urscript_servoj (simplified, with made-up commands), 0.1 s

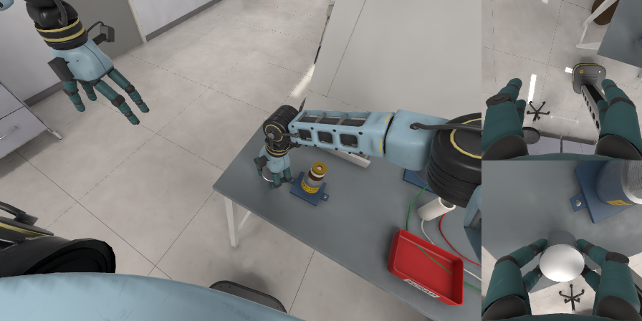R joints 91 0 -119 71 -79 64 20, 472 33 55, -1 0 -100, -66 -75 1, 38, tips 20 -27 129, 19 28 131, -19 27 130, -19 -27 130. L joints 7 115 3 114 -63 88 -67, 378 390 316, 0 0 -100, 0 -100 0, 112, tips 19 66 131, 19 -66 131, -19 -66 131, -19 66 131. Torso joints 787. Base. Camera 123 24 617, 55 17 -82, 29 -96 0
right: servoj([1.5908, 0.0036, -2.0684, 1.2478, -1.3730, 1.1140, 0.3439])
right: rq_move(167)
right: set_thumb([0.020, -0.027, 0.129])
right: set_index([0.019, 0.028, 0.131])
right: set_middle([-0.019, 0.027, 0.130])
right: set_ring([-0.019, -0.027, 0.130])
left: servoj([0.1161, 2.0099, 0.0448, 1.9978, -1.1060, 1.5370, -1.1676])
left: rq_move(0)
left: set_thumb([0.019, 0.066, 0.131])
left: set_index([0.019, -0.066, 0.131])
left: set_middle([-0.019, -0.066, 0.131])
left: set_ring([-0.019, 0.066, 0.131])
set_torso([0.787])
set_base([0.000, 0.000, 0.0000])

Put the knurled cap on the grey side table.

right: servoj([1.5553, -0.0154, -2.0872, 1.2186, -1.3929, 1.0836, 0.3758])
right: rq_move(201)
right: set_thumb([0.018, 0.010, 0.111])
right: set_index([0.020, -0.027, 0.089])
right: set_middle([-0.018, -0.027, 0.089])
right: set_ring([-0.018, 0.027, 0.089])
left: servoj([0.1195, 2.0083, 0.0418, 1.9984, -1.1066, 1.5376, -1.1680])
